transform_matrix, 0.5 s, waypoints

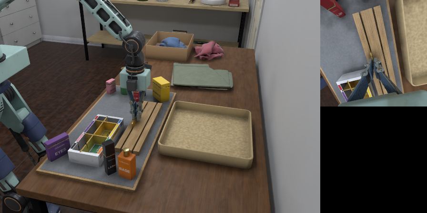R 609 16 835, 0 0 -100, 100 -5 0, 4. Camera 866 -873 1420, -16 85 -51, 98 20 2
matrix: 0.047 0.999 0.004 0.609 0.999 -0.047 0.002 0.016 0.002 0.004 -1.000 0.835; gripper: 0.004

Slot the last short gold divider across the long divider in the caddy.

matrix: 0.047 0.999 0.005 0.609 0.999 -0.047 0.002 0.016 0.002 0.005 -1.000 0.847; gripper: 0.000
